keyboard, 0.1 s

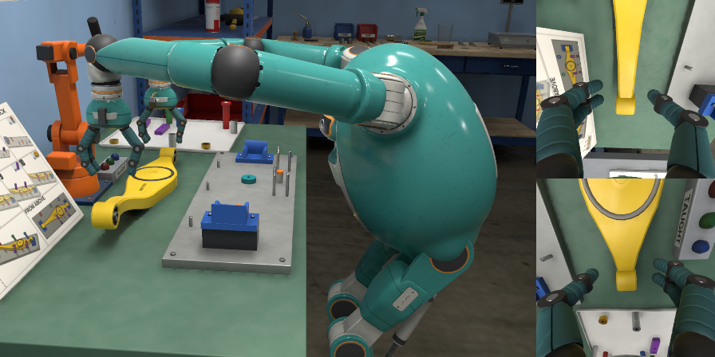R -289 430 1495, 1 100 1, -100 1 5, 75, tips 0 -47 145, 12 45 146, -12 46 146. L -313 375 1072, 0 100 0, 100 0 -6, 62, tips 0 40 146, 12 -39 146, -12 -39 146. Base. Camera 1330, 1 34 94, 100 -3 0

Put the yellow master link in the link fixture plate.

R> f11 x14 L> d1 f12 w1 x10
